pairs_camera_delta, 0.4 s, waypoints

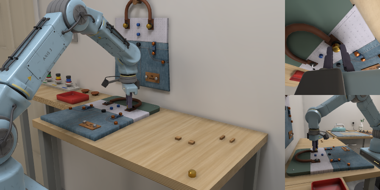R -56 33 1175, 1 96 27, 25 26 -93, 18. Camera 393, -1 -96 -27

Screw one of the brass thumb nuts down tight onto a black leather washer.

position x=+8 y=+1 z=-1 rotation rx=+0.3 ry=+49.3 rz=+14.0 grip=-18
